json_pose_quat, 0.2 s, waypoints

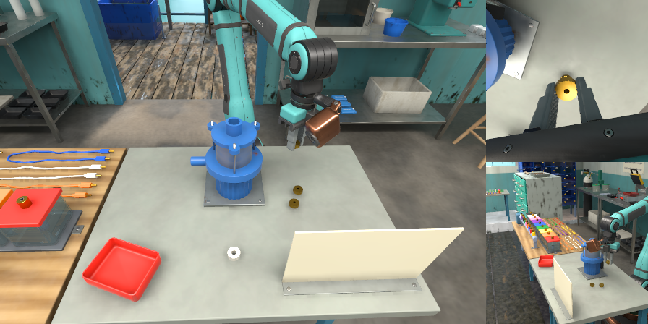R 363 113 147, 0 -1 -100, -61 79 0, 24. Camera 927 -59 582, -75 4 -66, 4 100 2
{"arm": {"position": [0.363, 0.113, 0.147], "rotation": [0.003, 0.325, -0.946, 0.003], "gripper": 0.024}}

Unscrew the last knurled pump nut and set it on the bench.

{"arm": {"position": [0.363, 0.132, 0.039], "rotation": [0.003, 0.026, -1.000, 0.000], "gripper": 0.015}}
